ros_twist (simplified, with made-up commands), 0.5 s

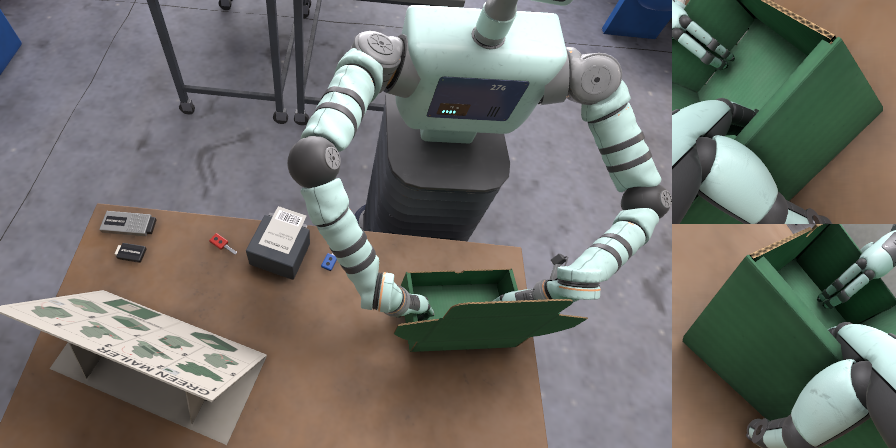R 477 -108 16, 0 0 -100, -9 100 0, 37, tips 13 15 104, 18 66 105, 3 64 105. L 460 127 21, -1 16 -99, -7 98 16, 65, tips 13 0 105, 17 -78 105, 4 -78 105. Base. Camera 849 -314 1023, -52 2 -86, -3 100 4

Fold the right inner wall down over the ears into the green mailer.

right_twist: {linear: {x: 0.000, y: -0.015, z: 0.016}, angular: {x: 0.00, y: 0.00, z: 0.00}}
right_gripper: {position: 0.036}
right_thumb: {thumb_x: 0.000, thumb_y: 0.000, thumb_z: 0.000}
right_index: {index_x: -0.001, index_y: -0.007, index_z: 0.000}
right_middle: {middle_x: 0.000, middle_y: 0.000, middle_z: 0.000}
left_twist: {linear: {x: -0.001, y: 0.000, z: -0.003}, angular: {x: 0.00, y: 0.00, z: 0.00}}
left_gripper: {position: 0.064}
left_thumb: {thumb_x: 0.000, thumb_y: 0.000, thumb_z: 0.000}
left_index: {index_x: 0.002, index_y: 0.001, index_z: 0.002}
left_middle: {middle_x: 0.000, middle_y: 0.000, middle_z: 0.000}
cmd_vel: {linear: {x: 0.000, y: 0.000}, angular: {z: 0.000}}
